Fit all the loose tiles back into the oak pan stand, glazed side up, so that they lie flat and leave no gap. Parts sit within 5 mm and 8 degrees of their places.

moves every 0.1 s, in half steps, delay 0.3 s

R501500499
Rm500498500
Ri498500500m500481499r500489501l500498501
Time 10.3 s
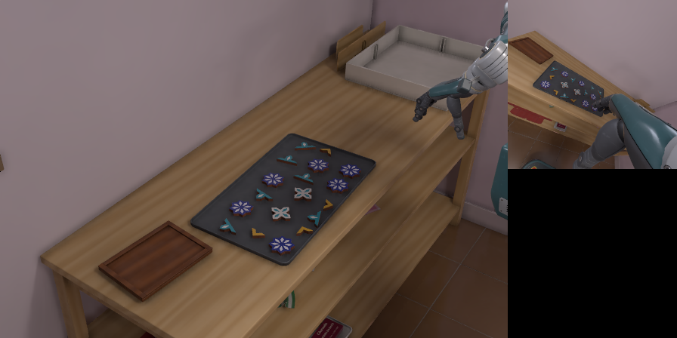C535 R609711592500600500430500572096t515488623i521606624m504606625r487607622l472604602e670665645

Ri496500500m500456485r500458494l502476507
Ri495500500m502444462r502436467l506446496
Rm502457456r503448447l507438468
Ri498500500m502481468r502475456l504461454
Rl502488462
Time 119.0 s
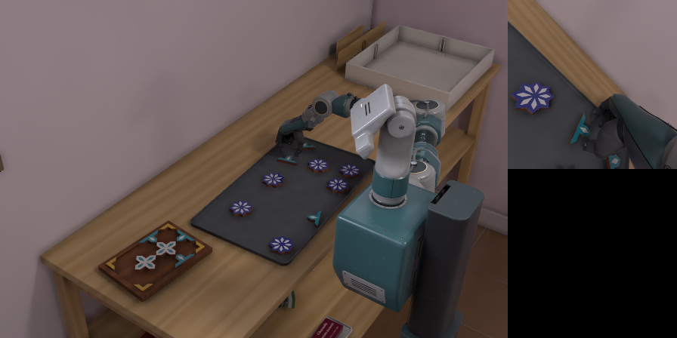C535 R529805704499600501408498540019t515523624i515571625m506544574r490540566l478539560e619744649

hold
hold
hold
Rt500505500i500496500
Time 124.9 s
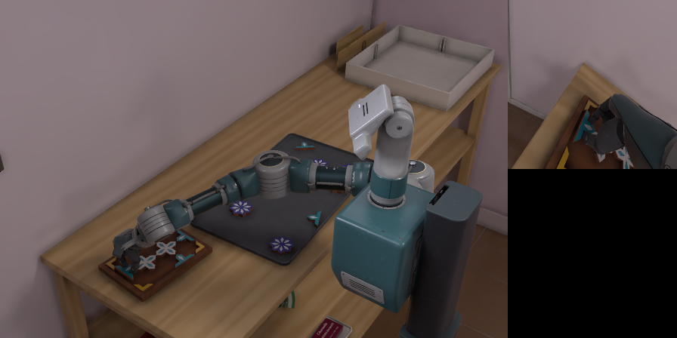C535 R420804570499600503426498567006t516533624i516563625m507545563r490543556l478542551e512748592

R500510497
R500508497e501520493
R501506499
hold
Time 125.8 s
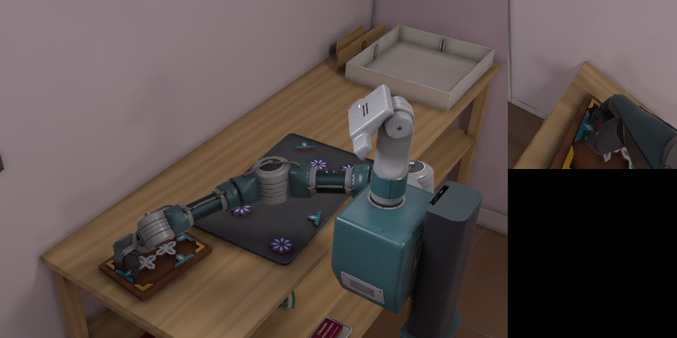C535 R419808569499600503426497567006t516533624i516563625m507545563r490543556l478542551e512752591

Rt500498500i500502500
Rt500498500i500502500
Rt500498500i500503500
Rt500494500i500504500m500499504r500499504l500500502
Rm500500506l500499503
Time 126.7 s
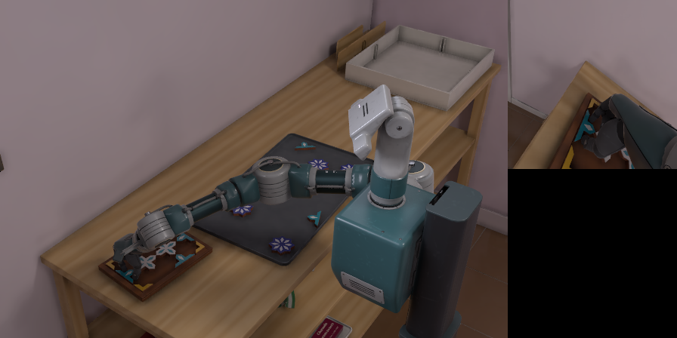C535 R419808569499600503426498567017t516524624i516569625m507545568r490541560l478540554e512752591

R517466506500504500500r500500502l500500502
R541460519499512499500i499500500m500500502l501499502
R569468533499518496500
R595482547500522494500r500499501
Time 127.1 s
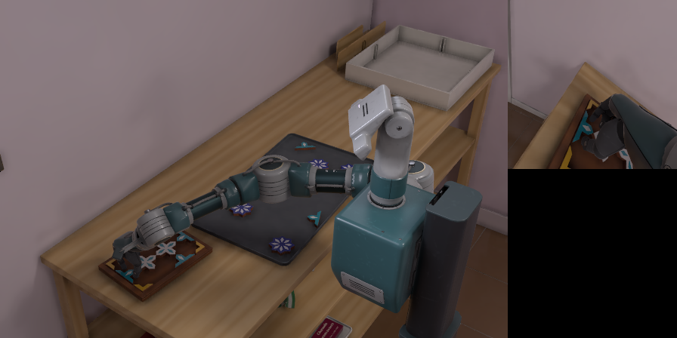C535 R420804569499600503426498568017t515524624i516570625m506543573r490541564l478540558e512750593

R607492554499526493500e539498585
R612496556500528492500
R613498554501530490500
R612500553500530492500e545498565
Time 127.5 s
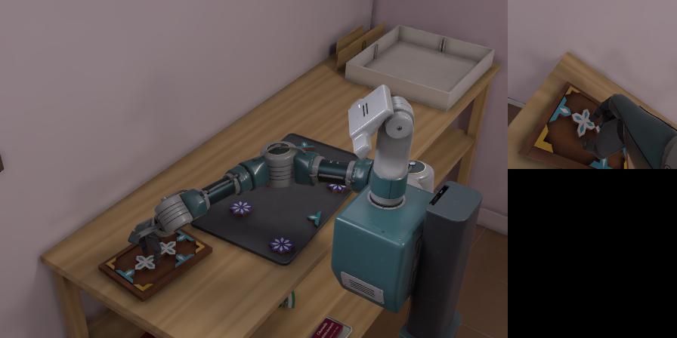C535 R439800578502600502438500578018t515524624i515570626m506543574r490540566l479539559e519749609

R610502554500528492500e548458568
R610502554501528490500e546428561
R612498553503528489500
R612498553501528490500
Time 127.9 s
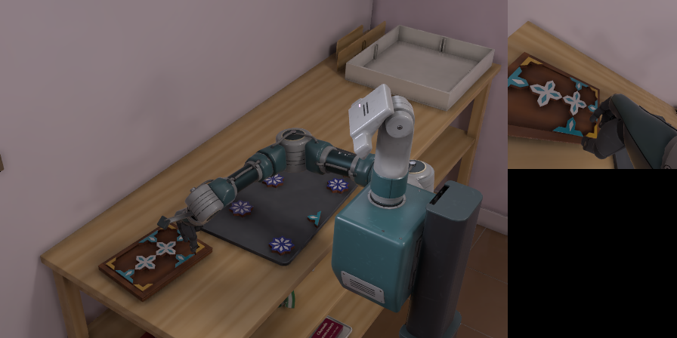C535 R463800590507600501456502590018t515524624i515570626m506543574r490540566l479539559e530746625

R613504554501530490500
R612502556501530490500
R610500551503528489500
R610500551503528489500
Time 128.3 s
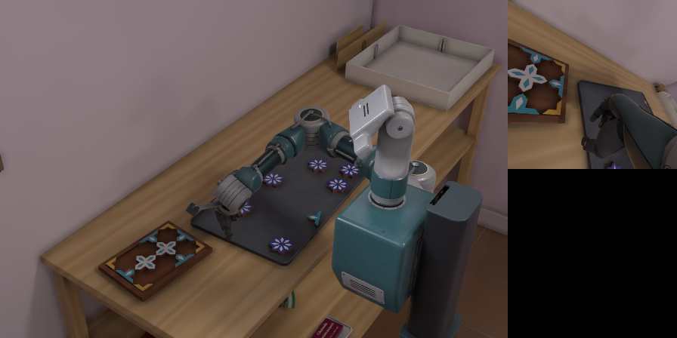C535 R487799601512599500476503597018t515524624i515570626m506543574r490540566l479539559e543741637

R612500553504528490500
R612500553504528490500e564354516
R612502553504530490500e558330502
R617500558506534489500e578400510
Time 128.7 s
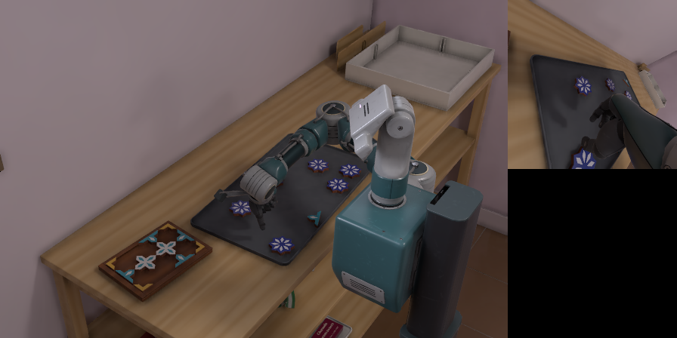C535 R511799613518598498497502600018t515524624i515570626m506543574r490540566l479539559e559740646

R604506551504528490500e585486523
R582518540503520492500e568516520
R555520527503514494500
R530520513503508497500
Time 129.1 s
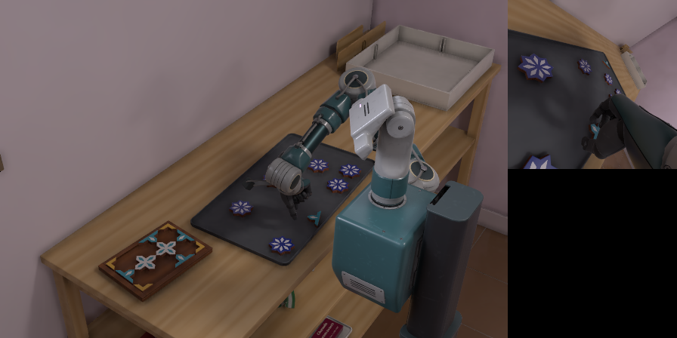C535 R534800624524597497517499599018t515524624i515570626m506543574r490540566l479539559e575720649

R513514501
R504506499
hold
hold
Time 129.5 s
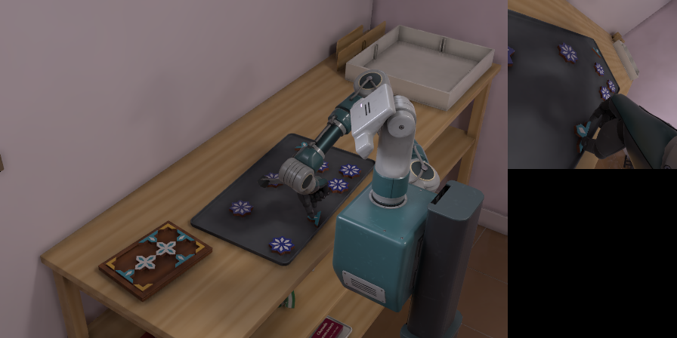C535 R543804628526597496524497597018t515524624i515570626m506543574r490540566l479539559e581723651

hold
hold
hold
R497500494
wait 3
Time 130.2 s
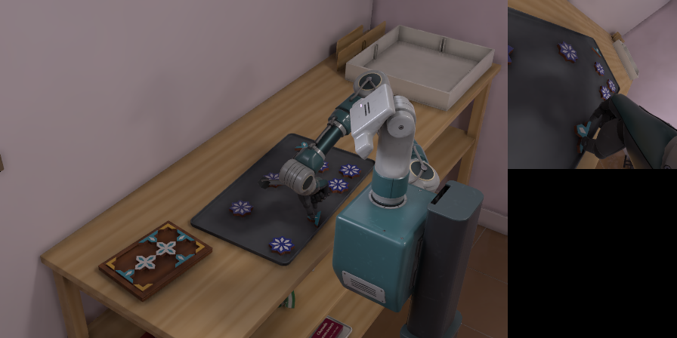C535 R542805628526597497524497597018t515524624i515570626m506543574r490540566l479539559e581723651

R500514497
R499530496499500499500
R499528496
R500514497
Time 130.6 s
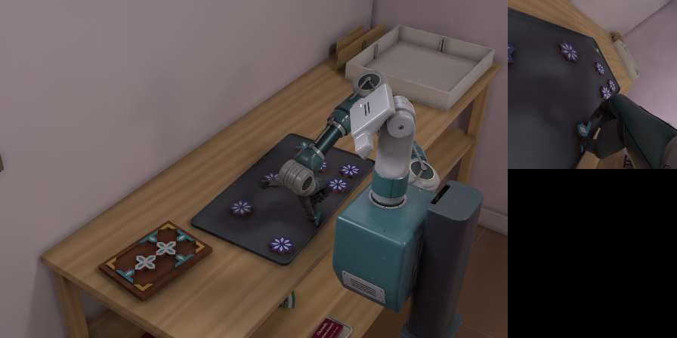C535 R542805628526597497524497597018t515524624i515570626m506543574r490540566l479539559e580723651

R500504497
hold
hold
Rt500503500i500497500
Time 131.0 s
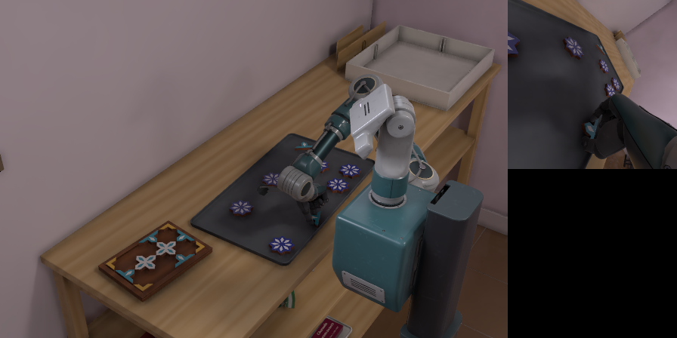C535 R542810627526596496524498597018t515524624i515570626m506543574r490540566l479539559e578726651

Rt500505500i500494500
Rt500505500
Rt500505500i500494500
Rt500504500i501494500
Rt500504500i501494500
Rt500501499i500497499
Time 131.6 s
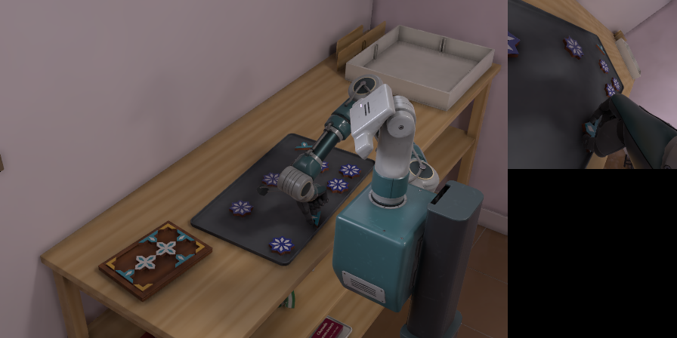C535 R542810627526596496524498597011t515528624i515566626m506543574r490540566l479539559e578726651

Rt501506498i501494498m500500498r500500499l500500499
Rt501510497i501490496m500500497r500500497l500500497
Rt501512497i502489497l501500497
R501496499t501512497m500500497r500500497
